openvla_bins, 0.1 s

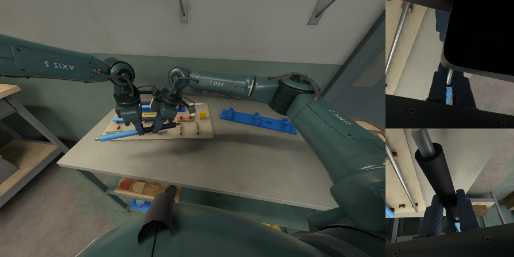R -141 -2 485, -50 72 47, 28 66 -70, 20. L -191 7 473, 0 73 69, 28 66 -70, 9. Base. Head -12 44. Camera 1273, 0 -72 -69

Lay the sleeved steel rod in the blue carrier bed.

128 128 128 128 128 128 0 128 128 128 128 128 128 1 128 128 128 128 128
